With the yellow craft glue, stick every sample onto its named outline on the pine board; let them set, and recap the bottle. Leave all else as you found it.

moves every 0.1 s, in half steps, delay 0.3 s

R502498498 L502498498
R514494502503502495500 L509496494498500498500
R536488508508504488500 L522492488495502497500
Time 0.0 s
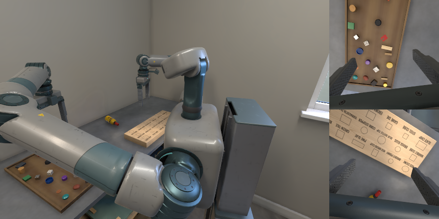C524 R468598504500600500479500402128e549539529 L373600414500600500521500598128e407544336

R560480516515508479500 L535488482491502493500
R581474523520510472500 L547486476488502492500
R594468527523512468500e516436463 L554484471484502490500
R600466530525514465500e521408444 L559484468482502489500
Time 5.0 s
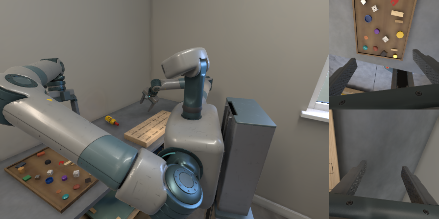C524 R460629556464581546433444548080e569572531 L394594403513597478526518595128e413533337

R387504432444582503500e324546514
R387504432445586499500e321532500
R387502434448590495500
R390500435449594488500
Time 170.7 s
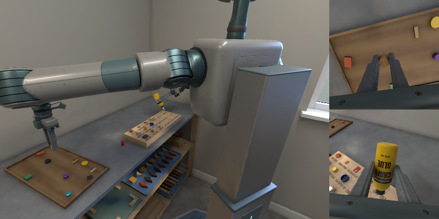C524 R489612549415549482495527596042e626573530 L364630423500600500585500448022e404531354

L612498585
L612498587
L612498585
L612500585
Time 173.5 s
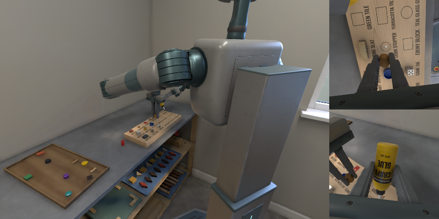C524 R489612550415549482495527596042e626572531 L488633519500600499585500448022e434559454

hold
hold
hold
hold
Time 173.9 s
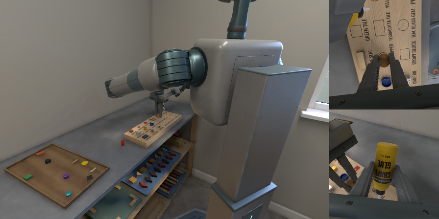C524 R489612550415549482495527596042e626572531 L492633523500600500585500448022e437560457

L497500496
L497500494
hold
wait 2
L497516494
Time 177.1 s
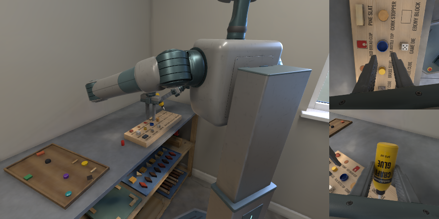C524 R489612550415549482495527596042e626573531 L477629498499600500593501463032e421558438

L432502372498472500500
L432502372500472500500
L433502369500472500500e466462356
L433500369500472500500
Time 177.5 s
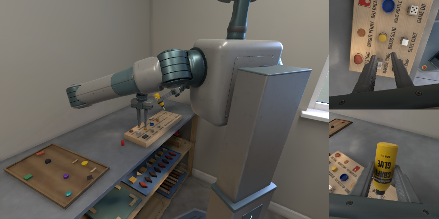C524 R489612550415549482495527596042e626573531 L466629477500600500598500479032e411558417

L433500369498472500500
L434500371498470500500
L434502371498472500500
L434502371500472500500
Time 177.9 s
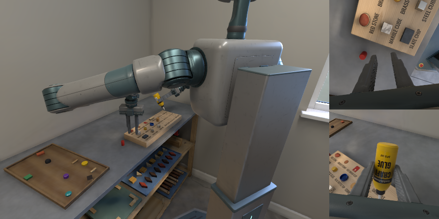C524 R489612550415549482495527596042e626573531 L454630456500600501600500495032e404552392

R500498486 L434500371500472500500
R498498462 L434500371500472500500
R493498432 L434500371498472500500
R488498407e507494503 L434500371498472500500
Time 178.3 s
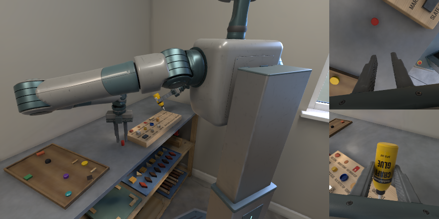C524 R489612550415549482495527596042e626573530 L443630435500600500599500511032e403542367

R485500389 L434504371498472500500
R484502381 L434512373500470500500
R489512386498498500500 L437524381500472502500
R498530407 L443536392500474502500e532452448
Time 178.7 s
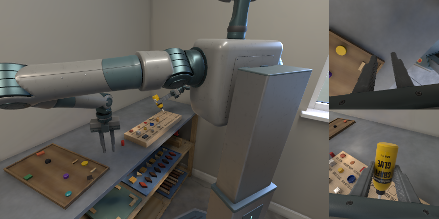C524 R487612539415549482496527596042e627572530 L431631415500600500596500527032e407527344

R509544434 L454540410500478502500
R514546461 L466538433500482500500
R513534482 L478526455500488500500
R509518494 L490514475
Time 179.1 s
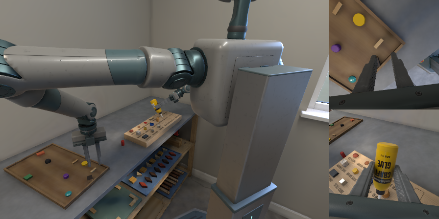C524 R485615522415549482495527596042e627574530 L420635396500600500591500542032e413514331

hold
hold
hold
hold
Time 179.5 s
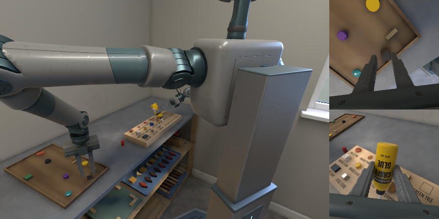C524 R487621519415549481495527596042e629578527 L416640388501600500588500548032e415512329

hold
L504498499
R504498499 L506498501
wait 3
R506500497 L506504501500498500500
R510504496 L510512500500496502500
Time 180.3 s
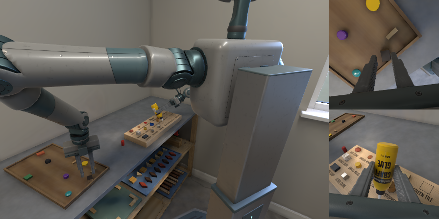C524 R487621519415549481495527596042e629578527 L417640388500600500588500548032e415512329

R511508494 L510520498
R511510494 L508524499
R511508494502500500500 L504524499500498500500
R511508496 L502522500
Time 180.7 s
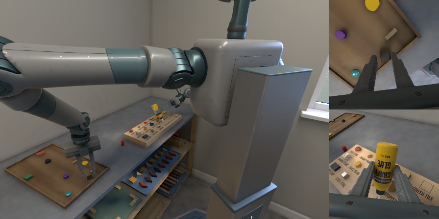C524 R487622518415549481495527596042e629578527 L417641389500600500587500549032e415512329

L502516498
hold
R504498497
hold
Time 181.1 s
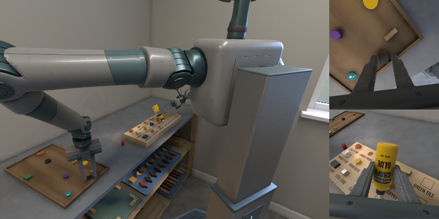C524 R489624518415550482495527596042e631579526 L418646389500600500587500550032e414515331

hold
L502498500500500500486
hold
hold
hold
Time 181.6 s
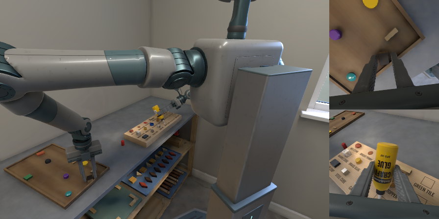C524 R489624518415550482495527596042e631579526 L418646388500600500587500550032e413516332

R500484500 L502482500500500500495
R494462501 L502456500
R490438516 L507424507500502500500
R490424536 L515400520500504502500
R499434565 L534406543500510500500
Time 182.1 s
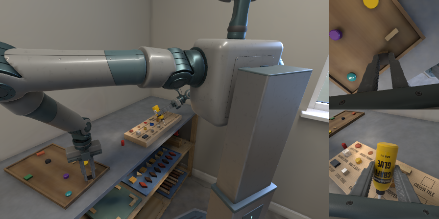C524 R489624518415550482495527596042e631579526 L418646388500600500587500550021e413515331

R511458591 L553432572500518500500
R522480604 L567462596500524500500
R524492605 L575484609500528500500
R521498588500502502500 L578496613500528500500
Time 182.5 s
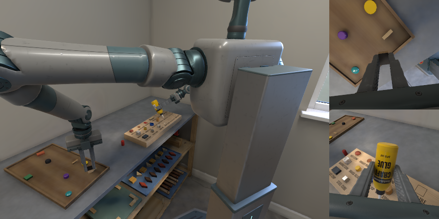C524 R487614523415550482495527596042e629574529 L419633391500600500588500548021e416509327

R518498568 L580500614500528500500
R513498542 L580500614500528500500
L580500614500528500500
L580500614502528500500e470596637
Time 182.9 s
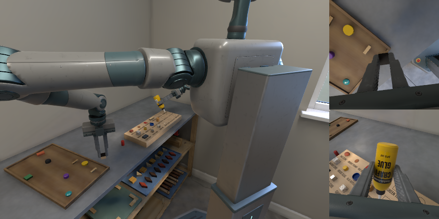C524 R490612539415550481495527596042e630571531 L431628408500600500594500535021e410519337

L580500614502530500500
L580500614502530500500
L580500614500528500500
L580502612500528500500
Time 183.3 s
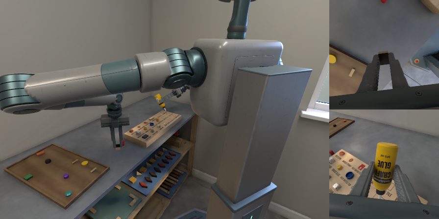C524 R492612545415549482495527596042e630571531 L444629427500600499598500520021e404537356

L578500615500528500500
L580500614502528500500
L580500614502528500500
L580500614502528500500e542538651
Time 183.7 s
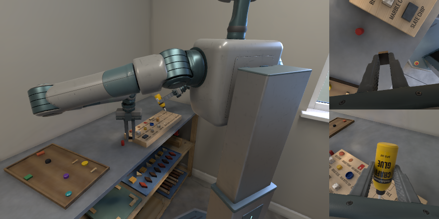C524 R492612545415549482495527596042e630571531 L456629446500600500600500503021e403550381

L580500612502528500500e547528646
L580500612502528500500
L578500613500528500500
L578500615502528500500
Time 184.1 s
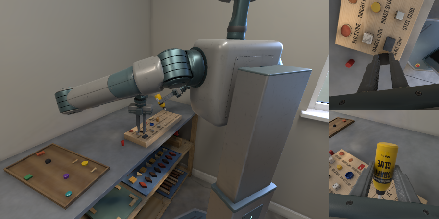C524 R492612545415549482495527596042e631571531 L469630465500600500599500487021e408559406

L578500615502528500500
L578502613502528500500
L578500613502528502500
L575500607502528502500
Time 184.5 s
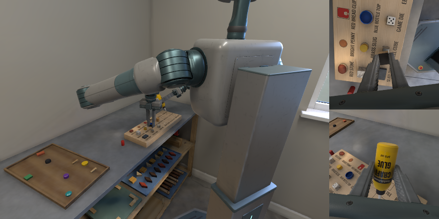C524 R492612545415549482495527596042e631571531 L482630484500600499596500471021e417562429

L570500600502526500500
L559500583502522500500
L545500563502516500500
L529498542502510500500
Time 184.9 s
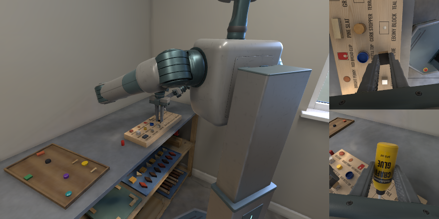C524 R492612545415549482495527596042e631571531 L495631502500600499590500456021e430563447

L516498522502506500500
hold
hold
hold
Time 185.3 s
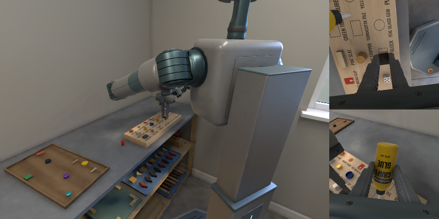C524 R492612545415549482495527596042e631571531 L503631514500600500585500447021e440563458

hold
hold
L497498496
R497498496
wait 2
L499498496
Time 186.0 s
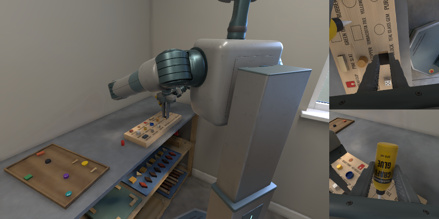C524 R492612545415549482495527596042e631571531 L504631516500600500584500446021e441563459

hold
hold
L494516491
L489532486
L487538484e494514487
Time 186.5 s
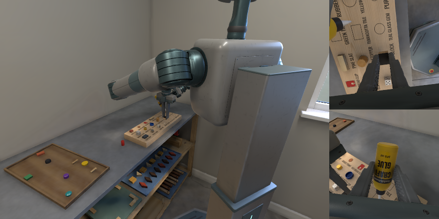C524 R492612545415549482495527596042e630571531 L504631515500600500584500446021e441563458

L490532488
L494526491
L499520494
L499512496
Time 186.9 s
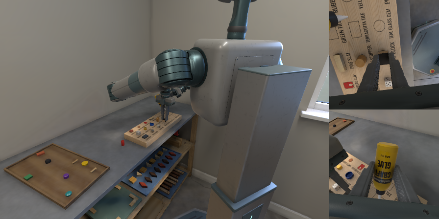C524 R492612545415549482495527596042e630571531 L502636514500600500584500446021e440565457

hold
hold
L500502498500500500514
hold
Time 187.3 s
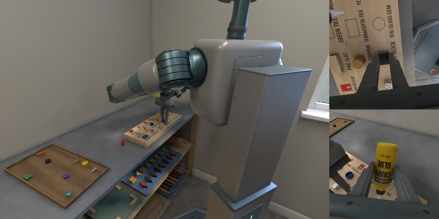C524 R492612545415549482495527596042e630571531 L502639513500600500584500446021e439566456

hold
hold
L501492496
L499468496
L492442491
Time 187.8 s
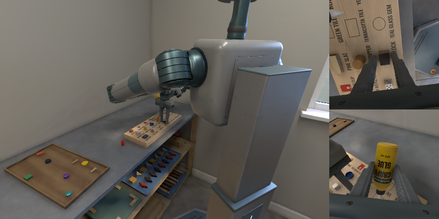C524 R492612545415549482495527596042e630571531 L502640513500600500584500446035e440566456

L467434473
L439442449500498500500
L412464426
L398480414
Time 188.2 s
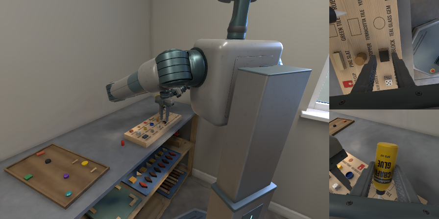C524 R492612545415549482495527596042e630571531 L501634513500600500584500446035e439565456

L393494408498498500500
L391498407e420478388
L391500407498498500500e426474385
L391500407e433472381
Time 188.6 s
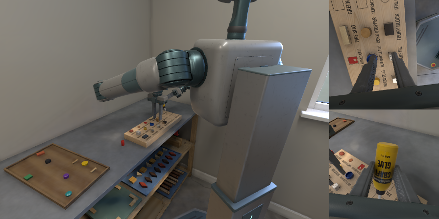C524 R492612545415549482495527596042e630571531 L487628502500600501585500447035e427560445

L391502407500498500500e441472376
L391500407
L391500407500498500500
L391500409
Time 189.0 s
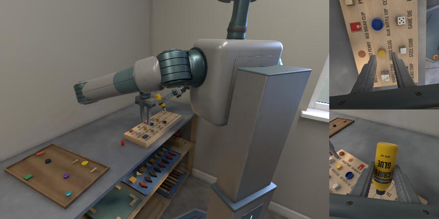C524 R492612545415549482495527596042e630571531 L469628487500600500585500447035e414557426

L391500409498498502500
L391500409498498502500
L391500409
L391498409500498500500
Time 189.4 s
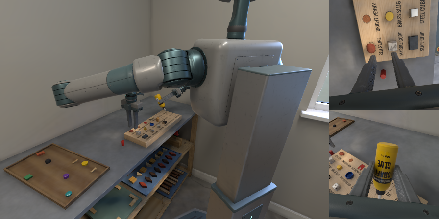C524 R491612545415549482495527596042e630571531 L451629472500600500586500448035e405551404

L391500409500498500500
L393500408
L391500409500498502500
L393498408
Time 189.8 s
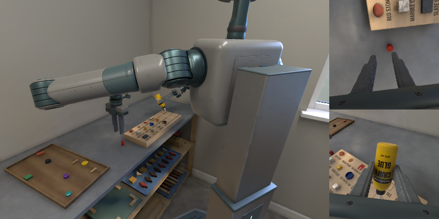C524 R491612545415549482495527596042e630571531 L432629458500600500586500449035e402545383

L393498408500498502500
L393498408500498500500
L391498409498496500500
L391498409
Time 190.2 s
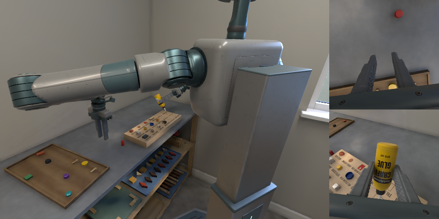C524 R491612545415549482495527596042e630571531 L414630443500600500587500450035e402537364

L391498409
L393500408500498502500
L393498408
R498496500 L393498408500498502500
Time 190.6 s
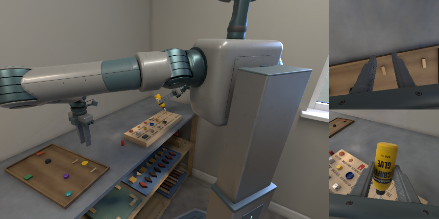C524 R491612545415549482495527596042e630571531 L396630428500600499587499451035e405530352

R479498506 L393498408
R451500512 L391500409500498502500
R420502520500498500500 L393508408
R402506523 L394518410
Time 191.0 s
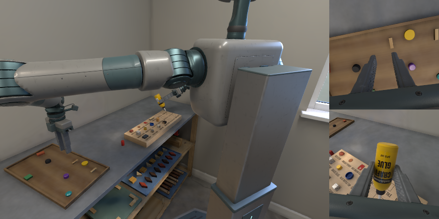C524 R491612545415549482495527596042e630571531 L378630414500600500588500452035e407525344

R412522519500500500500 L403532419500498502500
R435540513 L417540429
R468546505 L438538444498498502500
R494542501 L457528461
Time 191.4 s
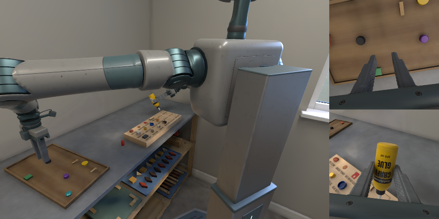C524 R478613548415549481494527596042e618572531 L359632399500600500588500453035e408524342

R506526499 L478516477
hold
L499502494
hold
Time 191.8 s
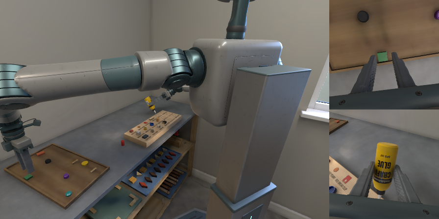C524 R472620550415549482495527596042e608576529 L349639391500600500589500454035e407527345

hold
hold
hold
hold
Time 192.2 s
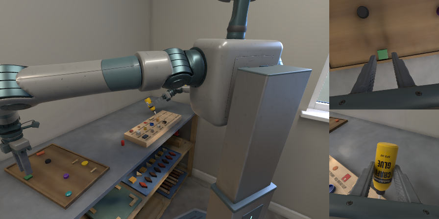C524 R472621549415549482495527596042e608577528 L348640390500600499589500454035e407528345

R506496501 L504494501
hold
R506496501
L504496499
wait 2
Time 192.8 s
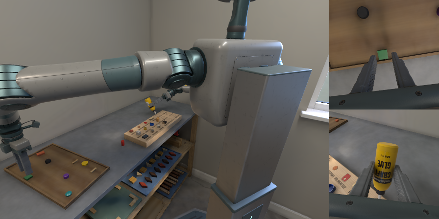C524 R473621550415549482495527596042e608577529 L348640390500600499589500454035e407528345

R506502497 L502512502502496500500
R507506495 L499526506502494500500
R511508494 L499536506
R511508494 L501534504
R511508494 L502530500
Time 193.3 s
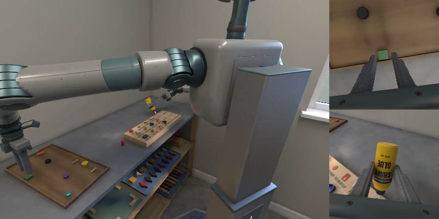C524 R473621550415549482495527596042e609577529 L348640390500600500589500454035e407528345

R509508492 L502526500
R507504495 L504518499500500500500
R506502497
hold
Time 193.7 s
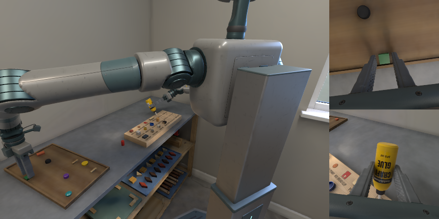C524 R474623549415549482495527596042e610578528 L347646391500600500590500456035e406531348

hold
hold
L502496502500500500485
hold
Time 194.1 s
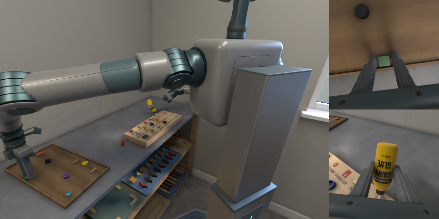C524 R475624549415549482495527596042e610579528 L348649391500600500590500456035e406533350

L502496500
hold
R500484500 L504482499500500500495
R492456503 L504454499
R491432522 L509424507
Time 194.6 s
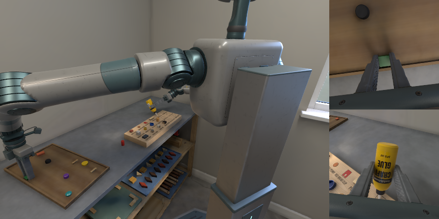C524 R475624549415549482495527596042e610579528 L347648391500600500590500456024e406533350

R501424553 L519400515
R515438589 L539404538
R529462615 L562428565500502500500
R539482623 L579460586
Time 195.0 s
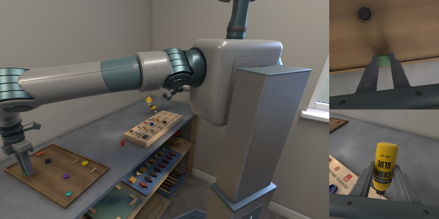C524 R473618550415549482495527596042e610576529 L348641392500600500590500456024e406530347

R541494623 L590482598
R536496605500500502500 L594494602502502500500
R528498580 L596498601
R521496551 L596500601502502500500
